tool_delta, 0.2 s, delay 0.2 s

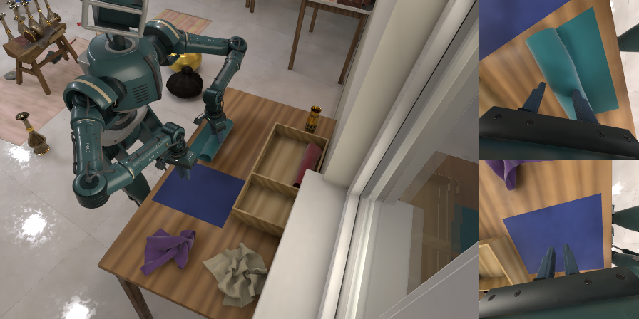R -140 983 755, 13 99 -6, -91 14 38, 16. L -33 1040 1019, 10 99 -5, -47 9 88, 52. Base. Camera 1102, 5 76 65, 100 -6 0

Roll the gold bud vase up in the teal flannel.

R500500500 L510513501500500500500 B500500500
